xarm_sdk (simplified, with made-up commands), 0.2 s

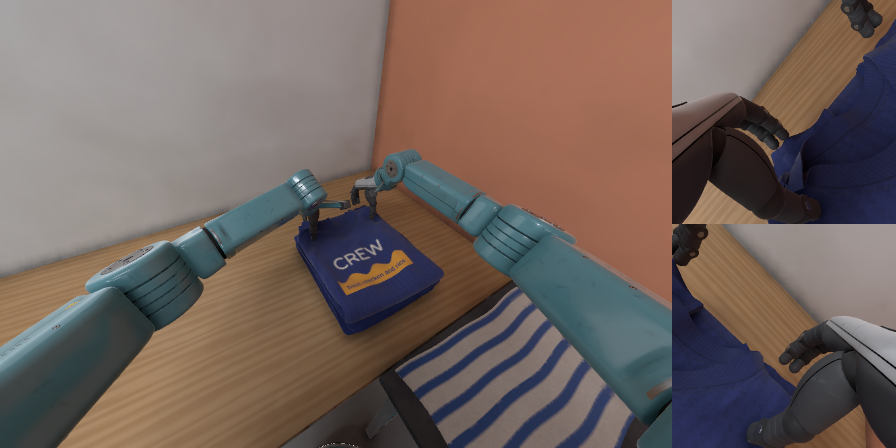R 716 -178 889, 1 1 -100, 92 40 1, 70, tips 15 4 125, 21 89 125, 4 90 125. L 655 -6 888, 1 0 -100, -99 -13 -1, 70, tips 15 -4 124, 21 -90 125, 4 -89 126. Base. Head -8 42. Camera 164 -12 1334, 73 -10 -67, -14 -99 0
right.set_servo_cartesian([715.5, -178.3, 888.7, 179.2, -0.1, 113.3])
right.set_gripper_position(621)
right.move_thumb(15.5, 4.3, 124.5)
right.move_index(21.0, 89.1, 125.2)
right.move_middle(4.0, 89.8, 125.0)
left.set_servo_cartesian([655.2, -6.4, 887.9, -179.2, -0.1, -82.7])
left.set_gripper_position(622)
left.move_thumb(15.0, -4.3, 124.5)
left.move_index(21.0, -89.6, 125.3)
left.move_middle(3.9, -89.4, 125.5)
base.move(0.0, 0.0, 0.0)
head.move(-8.1, 42.1)

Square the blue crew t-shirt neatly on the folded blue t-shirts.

right.set_servo_cartesian([717.8, -176.6, 888.7, 179.1, -0.1, 113.3])
right.set_gripper_position(619)
right.move_thumb(15.5, 3.8, 124.2)
right.move_index(21.0, 88.8, 125.2)
right.move_middle(4.0, 89.1, 125.4)
left.set_servo_cartesian([658.5, -4.9, 887.8, -179.1, -0.1, -82.7])
left.set_gripper_position(626)
left.move_thumb(15.1, -3.6, 124.4)
left.move_index(21.5, -89.7, 125.5)
left.move_middle(3.8, -89.6, 125.5)
base.move(0.2, 0.0, 0.0)
